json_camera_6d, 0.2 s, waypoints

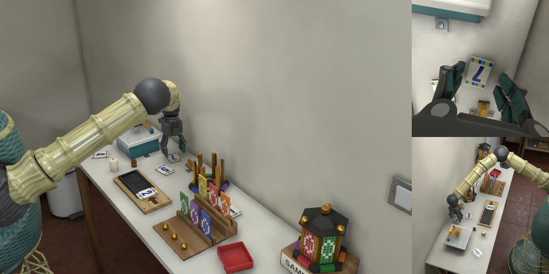R -144 58 1900, 3 88 47, 89 -23 38, 70. Base. Camera 1789, -2 -88 -47
{"arm": {"position": [-0.144, 0.058, 1.900], "rotation": [-0.448, -0.409, 0.795, 0.894, -0.231, 0.384], "gripper": 0.070}, "base": [0.000, 0.000, 0.000]}

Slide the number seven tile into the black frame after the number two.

{"arm": {"position": [-0.147, 0.069, 1.904], "rotation": [-0.448, -0.409, 0.795, 0.894, -0.231, 0.385], "gripper": 0.070}, "base": [0.000, 0.000, 0.000]}
